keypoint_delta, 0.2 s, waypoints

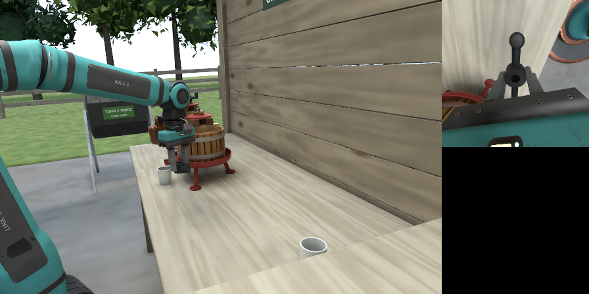R -149 302 905, 0 100 0, -70 0 -71, 38. Camera 457, -1 26 96, 100 5 0

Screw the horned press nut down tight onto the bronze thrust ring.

R509449557493500494506500510
